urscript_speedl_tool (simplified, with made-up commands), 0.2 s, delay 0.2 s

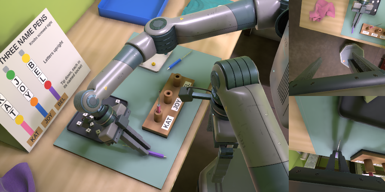R 1 1070 660, 67 71 -22, 31 0 95, 12. L 165 766 466, 0 100 0, 3 0 100, 128. Base. Camera 1098, 0 77 64, 100 0 0

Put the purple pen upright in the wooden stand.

right: speedl(in_tool([-0.166, 0.036, -0.167, 0.00, 0.08, 0.56]), a=5)
right: rq_move(236)
left: speedl(in_tool([0.000, 0.000, 0.000, 0.00, 0.00, 0.00]), a=5)
left: rq_move(0)
set_base([0.000, 0.000, 0.00])
